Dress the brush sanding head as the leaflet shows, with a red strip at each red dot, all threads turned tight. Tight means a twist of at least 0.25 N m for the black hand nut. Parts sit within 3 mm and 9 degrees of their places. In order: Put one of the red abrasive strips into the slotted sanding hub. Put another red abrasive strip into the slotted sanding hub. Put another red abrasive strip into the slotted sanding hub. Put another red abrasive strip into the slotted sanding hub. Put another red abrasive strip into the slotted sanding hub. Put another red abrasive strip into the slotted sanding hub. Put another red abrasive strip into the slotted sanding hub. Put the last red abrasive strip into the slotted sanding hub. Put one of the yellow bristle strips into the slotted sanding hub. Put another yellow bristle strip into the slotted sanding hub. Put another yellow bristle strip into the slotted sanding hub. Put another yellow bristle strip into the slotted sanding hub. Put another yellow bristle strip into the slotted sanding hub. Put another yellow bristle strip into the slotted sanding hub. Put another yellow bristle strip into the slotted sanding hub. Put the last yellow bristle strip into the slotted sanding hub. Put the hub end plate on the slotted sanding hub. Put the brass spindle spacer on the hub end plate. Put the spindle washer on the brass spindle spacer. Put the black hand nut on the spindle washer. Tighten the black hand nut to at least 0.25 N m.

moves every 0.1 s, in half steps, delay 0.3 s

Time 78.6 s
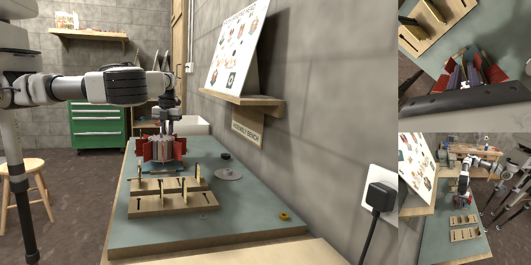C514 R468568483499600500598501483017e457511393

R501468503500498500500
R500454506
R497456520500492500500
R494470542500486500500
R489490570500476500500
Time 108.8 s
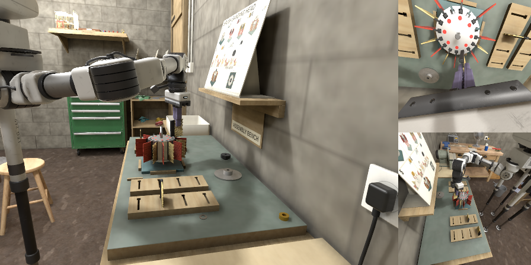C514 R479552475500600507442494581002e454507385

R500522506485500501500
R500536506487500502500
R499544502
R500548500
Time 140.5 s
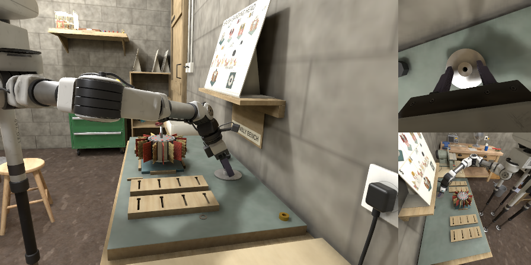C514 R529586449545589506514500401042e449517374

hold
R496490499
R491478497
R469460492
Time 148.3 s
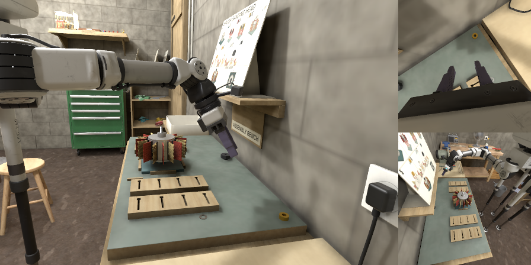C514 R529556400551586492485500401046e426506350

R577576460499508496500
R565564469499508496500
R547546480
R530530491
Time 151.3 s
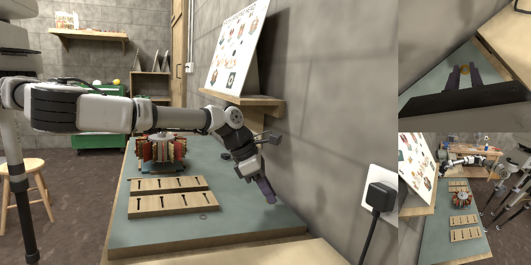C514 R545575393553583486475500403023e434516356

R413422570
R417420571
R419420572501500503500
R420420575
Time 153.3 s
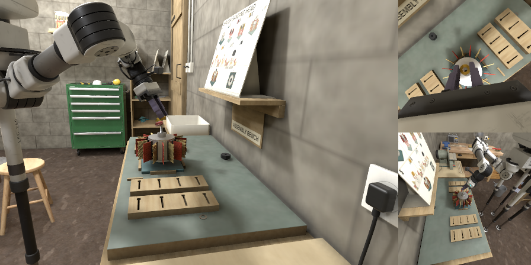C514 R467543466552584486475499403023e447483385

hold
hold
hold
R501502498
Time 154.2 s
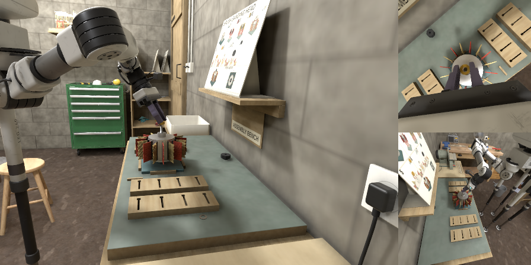C514 R467547466552584486475499403023e447484385

R500508500
R500506500
hold
hold
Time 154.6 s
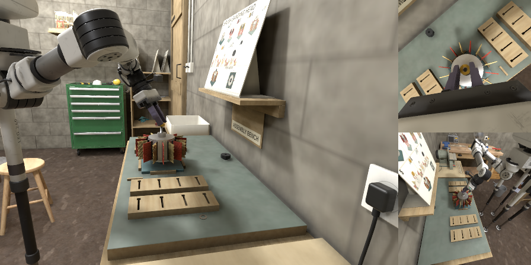C514 R467548466552584486475499403023e448485385

hold
R500506500
R500514500
R499524502
R499526502
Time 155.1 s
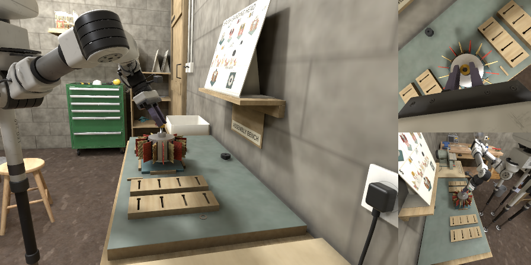C514 R467549466552584486475500403023e448485385

R498522499
R500512500
R500506500
R500502500
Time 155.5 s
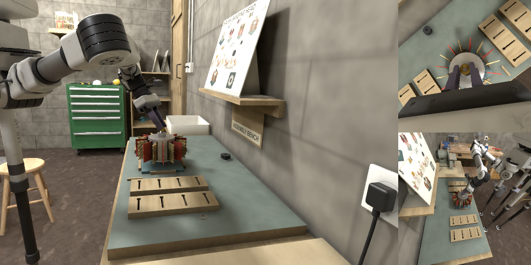C514 R467554466552584486475499403023e449487386

hold
hold
R500502500502500501515
hold
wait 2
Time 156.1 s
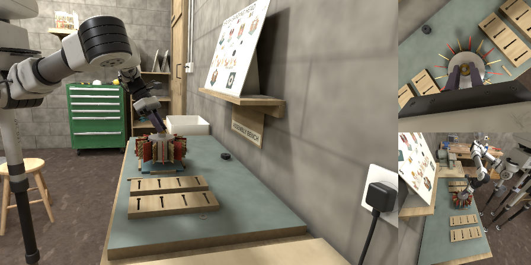C514 R467554466552584486475500403023e449487386

hold
hold
R500492500
R500480500
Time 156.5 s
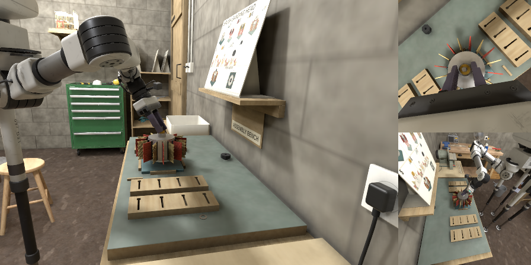C514 R467555466552584487475500403038e449488385

R506460487499502502500
R515444467499506502500
R527436437501512504503
R539440410503518509500
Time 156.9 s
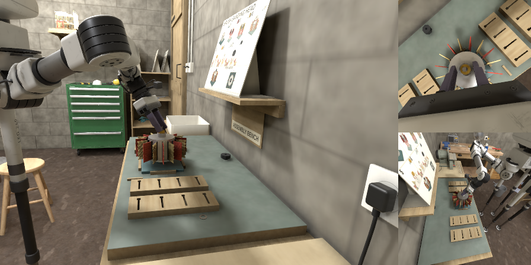C514 R467552466552584487475500403038e448486384

R548448387504524514500
R551460378506530515500
R552472376508534515500
R552484376509540518500e449526437
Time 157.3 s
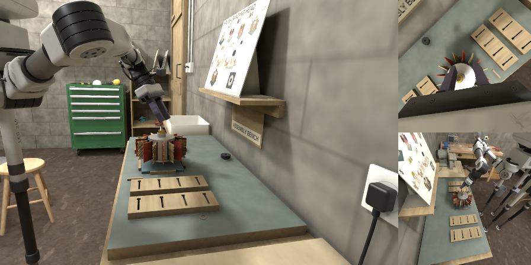C514 R473540452546587484466500406040e437484369

R551502378512544521500
R550522382516548522500
R547544389518552521500
R545564397519554519500
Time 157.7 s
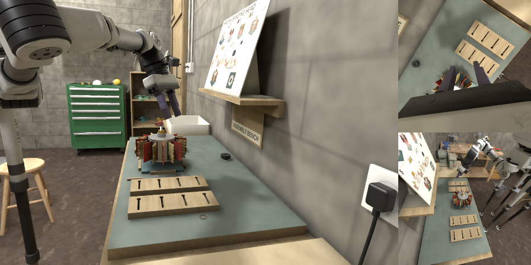C514 R483535427531593480444500417041e426489355

R544580407520552515500
R543590415521550513500
R543596422520544511500
R544602426518538508500
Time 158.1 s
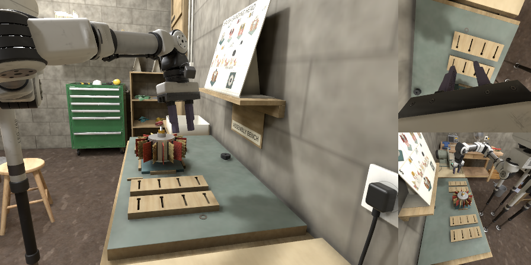C514 R492545405510598485418500442041e422498349

R539602435513526504500
R530598447508516501500
R522580465
R512558483
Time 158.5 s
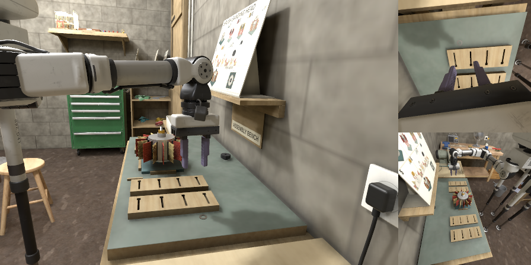C514 R501564389500600498405499469041e421511346

R504532495
R500512500e501514503
R500502500e500508500
Re500504500
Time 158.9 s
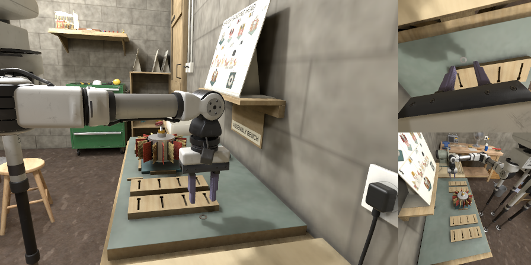C514 R504579383500600500404500473041e421518346

hold
R500500500
R501510503
R503520503
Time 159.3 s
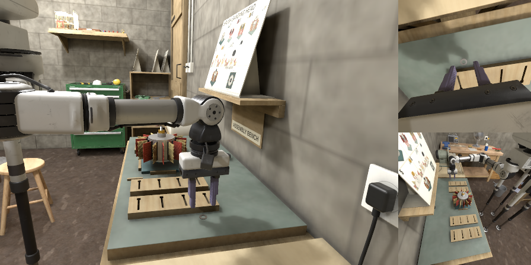C514 R504580383500600500404500473041e421519346

R505532504
R503536503
R501532503
R500522500
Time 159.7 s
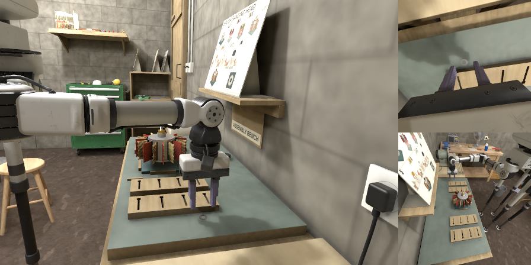C514 R505582383500600500404500473041e422521346

R499514497
R501510498500500500476
R500506500
hold
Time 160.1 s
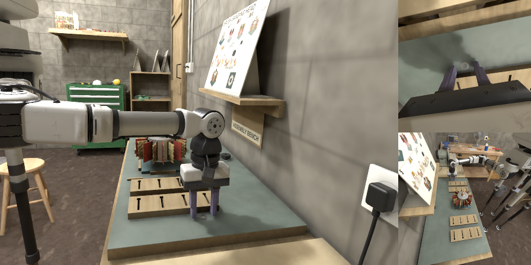C514 R505588383500600500404500473041e422523346

hold
hold
hold
R500504500500500500491
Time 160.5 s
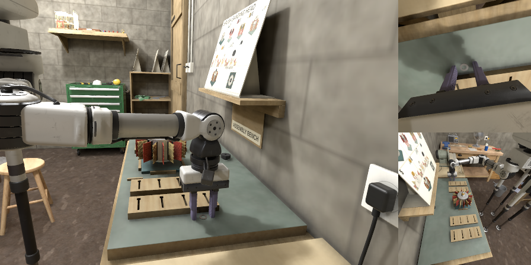C514 R505589383500600500404500473022e422523347

R500504500500500500491
R502502501500500500491
R502492501
R499474502
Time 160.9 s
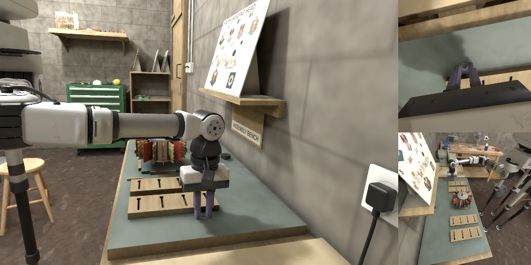C514 R505589383499600500404500473018e422523347

R494440513500498500500
R487414525500496500500
R478396546500492500500
R469392561500488500500
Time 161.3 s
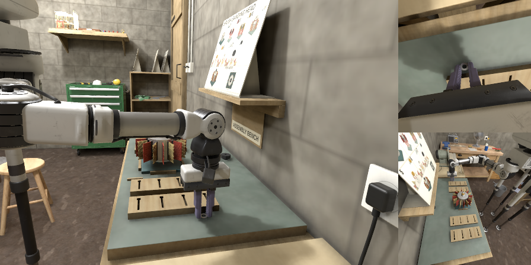C514 R505586384500600500404500473018e422520346

R462390576500484500500e508450509
R460396583499484502500e514452515
R458402589501482503500e520454522
R456408593501482503500
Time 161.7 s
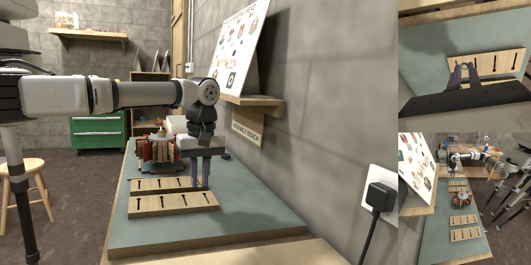C514 R500565394500600500406500467018e422510347

R453414598502482501500
R449422603500482500500
R447434609499482502500
R445446614501482503500
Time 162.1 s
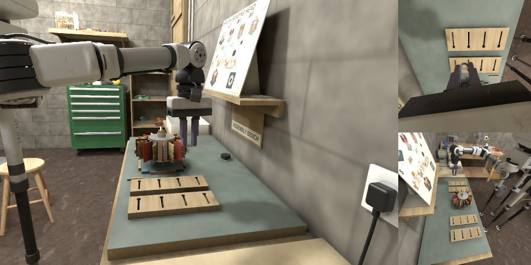C514 R492545411500600500411500455018e426500351

R443466620501484503500
R440486623502484501500e547482560
R441514621502488501500e552498564
R444538616502492501500
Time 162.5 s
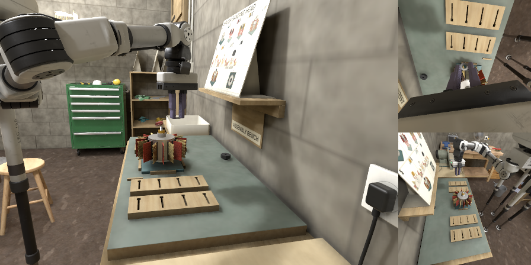C514 R481532434499600500417499444018e434491361

R453558596
R465566575
R478558546
R490542524
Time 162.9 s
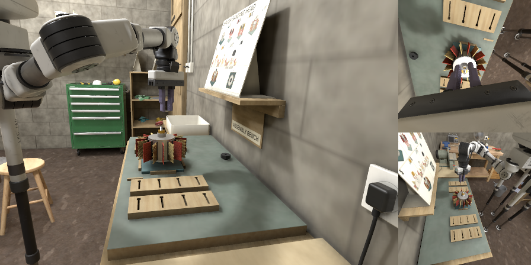C514 R469536458499600500421499438018e444491374

R495524509
R497512501
R500504500
hold
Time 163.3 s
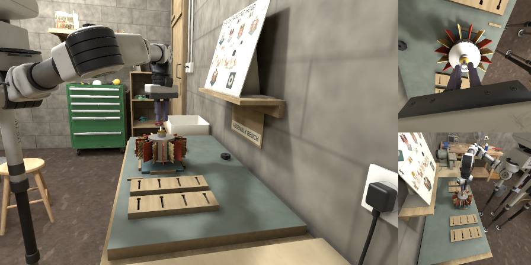C514 R466547466499600500421499439018e447494378

hold
R500502500
R499506502502498501500
R499508502
R500508500
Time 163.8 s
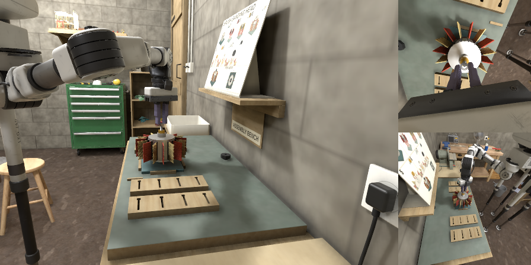C514 R465548466499600500421499438018e448494378

R500508500
R500508500
R500506500
R500504500
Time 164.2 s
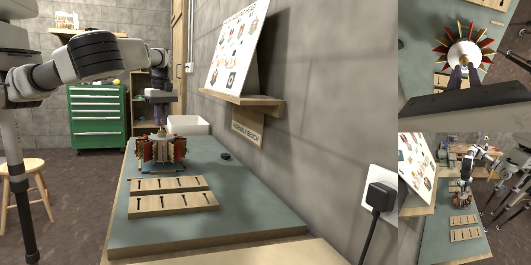C514 R465549467499600501422499438018e448496377

hold
hold
hold
R500510500
